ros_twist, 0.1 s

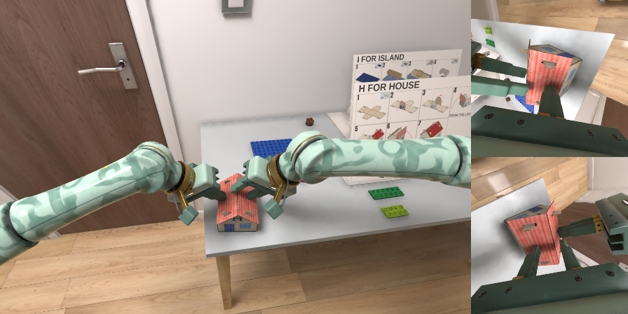R 490 -79 109, 33 50 -80, 12 82 56, 40. L 500 -23 89, 17 -60 -78, 12 80 -59, 0. Base. Head -9 44. Camera 180 -12 537, 71 -11 -70, -15 -99 0

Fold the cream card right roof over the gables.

right_twist: {linear: {x: -0.031, y: -0.047, z: 0.066}, angular: {x: 0.00, y: 0.00, z: 0.00}}
right_gripper: {position: 0.040}
left_twist: {linear: {x: -0.017, y: 0.030, z: 0.099}, angular: {x: 0.09, y: -0.03, z: 0.00}}
left_gripper: {position: 0.015}
cmd_vel: {linear: {x: 0.000, y: 0.000}, angular: {z: 0.00}}
head: {pan: 0.00, tilt: 0.00}
